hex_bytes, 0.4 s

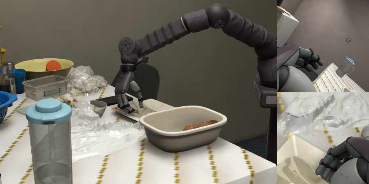R -9 590 1759, 43 90 1, -70 34 -63, 21, tips 15 24 139, 21 60 140, 4 60 141, -12 60 136, -27 60 121. L 738 332 1518, -97 21 15, 18 13 98, 114, tips 15 24 137, 21 -109 141, 4 -109 141, -13 -110 136, -28 -111 118. Camera 1443, 0 29 96, 100 1 0

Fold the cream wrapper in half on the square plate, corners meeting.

78971864E6E9847792A6E7FF7688008018927FC80089B80080088C80080087E800800800800800800800000800800800800800800800800800800800800800800800
